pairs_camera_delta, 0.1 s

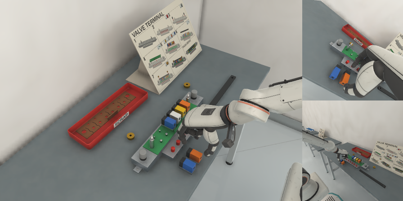R 152 156 984, 0 71 70, -82 -40 41, 43, tips 21 22 176, 21 111 178, 9 62 106, -14 57 94, -31 55 84. Base. Camera 1695, -1 -72 -69

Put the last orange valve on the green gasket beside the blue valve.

position x=+0 y=+6 z=+3 rotation rx=-0.5 ry=+0.2 rz=-0.3 thumb thumb_x=+0 thumb_y=+0 thumb_z=+0 index index_x=+0 index_y=+1 index_z=+0 middle middle_x=+0 middle_y=+0 middle_z=+0 ring ring_x=+0 ring_y=+0 ring_z=+0 little little_x=+1 little_y=+0 little_z=+0 | base forward=+0 left=+0 turn_left=+0.0
